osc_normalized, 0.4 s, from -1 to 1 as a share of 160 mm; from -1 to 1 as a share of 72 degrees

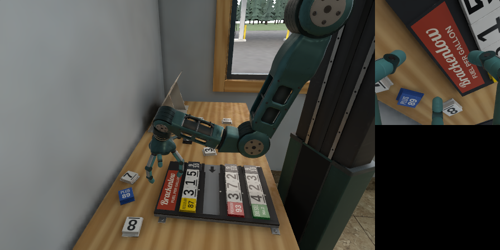R 408 -193 69, 5 12 -99, -6 99 12, 99, tips 0 -59 153, 49 28 153, -49 29 153. Base. Camera 489 392 573, -25 -85 -47, -96 30 -1

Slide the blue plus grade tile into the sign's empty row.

[0.584, 0.051, -0.043, -0.069, 0.006, 0.301, -0.33, 0.000, 0.000, 0.000, 0.000, 0.000, 0.000, 0.000, 0.000, 0.000, 0.000, 0.000, 0.000]
